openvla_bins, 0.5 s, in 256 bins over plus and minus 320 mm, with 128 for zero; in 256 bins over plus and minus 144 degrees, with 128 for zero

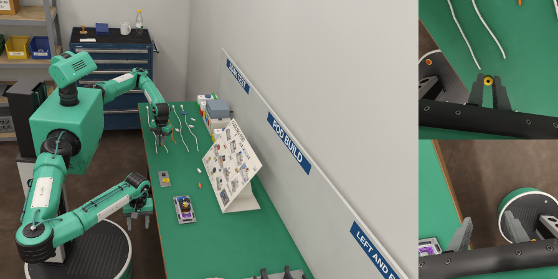R -278 338 1383, -9 84 53, -97 5 -24, 55. L -267 19 1947, -9 84 54, 92 28 -26, 15. Base. Camera 1167, 10 -84 -54

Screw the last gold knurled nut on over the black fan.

128 128 128 128 128 128 128 149 154 81 128 127 127 26 128 128 128
